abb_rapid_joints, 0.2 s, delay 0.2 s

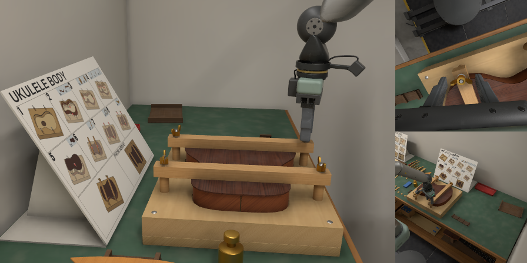R joints 17 4 0 130 0 46 -2, 372 -102 133, 0 0 -100, 25 97 0, 51. Torso joints 506. Base. Camera 543 750 398, 7 -95 -31, -100 -8 1
MoveAbsJ [17.3,4.2,0.2,130.4,0.0,45.7,-2.5], vmax, fine, tool0;
g_MoveTo 51.2;
Set_torso [505.9];
Set_base [0.0,0.0,0.0];

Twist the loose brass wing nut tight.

MoveAbsJ [17.3,4.5,0.3,130.0,-0.1,45.7,-2.2], vmax, fine, tool0;
g_MoveTo 51.7;
Set_base [0.0,-0.1,0.0];
